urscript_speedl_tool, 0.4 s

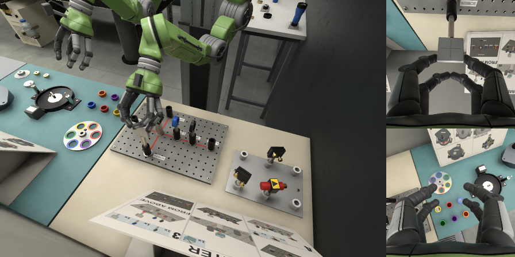R -387 345 540, -39 79 -48, -77 0 64, 50, tips 18 -33 147, 18 33 147, -18 33 147, -18 -33 147. L -152 407 326, -24 68 -69, 94 0 -33, 44, tips 19 29 147, 18 -31 147, -18 -7 140, -18 7 141. Base. Camera 586, 1 79 62, 100 -1 0

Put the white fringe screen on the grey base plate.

speedl(in_tool([0.000, 0.000, 0.000, 0.00, 0.00, 0.00]), a=5) # right
rq_move(153) # right
set_thumb([0.000, 0.000, 0.000]) # right
set_index([0.000, 0.000, 0.000]) # right
set_middle([0.000, 0.000, 0.000]) # right
set_ring([0.000, 0.000, 0.000]) # right
speedl(in_tool([0.017, 0.001, 0.018, 0.00, 0.00, 0.00]), a=5) # left
rq_move(195) # left
set_thumb([0.000, 0.000, 0.000]) # left
set_index([0.000, 0.000, 0.000]) # left
set_middle([0.000, 0.000, 0.000]) # left
set_ring([0.000, 0.000, 0.000]) # left
set_base([0.000, 0.000, 0.000])
